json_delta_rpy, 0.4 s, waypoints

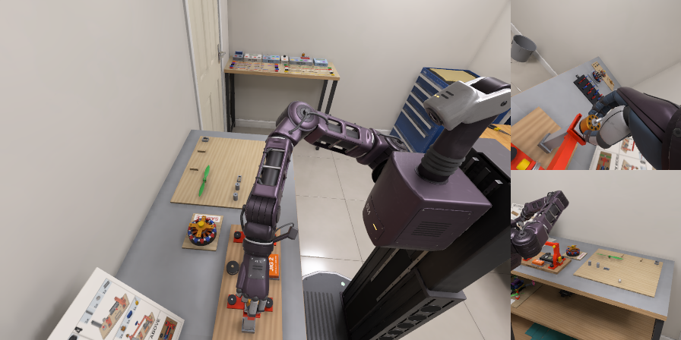R 437 228 1056, 13 12 -98, -6 99 12, 22, tips 12 21 104, 20 55 106, 5 55 105, -9 36 47, -18 36 43. Base. Camera 444 426 1614, 2 -75 -66, -100 -7 4

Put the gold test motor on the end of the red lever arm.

{"arm": {"position": {"x": -3.2, "y": -3.0, "z": -3.4}, "rotation": {"roll": 0.0, "pitch": -0.1, "yaw": 0.0}, "grip": 0.09, "thumb": {"thumb_x": 0.7, "thumb_y": 11.3, "thumb_z": -2.8}, "index": {"index_x": -0.9, "index_y": -6.2, "index_z": -1.2}, "middle": {"middle_x": 0.7, "middle_y": -5.4, "middle_z": -1.9}, "ring": {"ring_x": -0.2, "ring_y": 0.2, "ring_z": -0.2}, "little": {"little_x": 0.3, "little_y": 0.0, "little_z": 0.0}}}
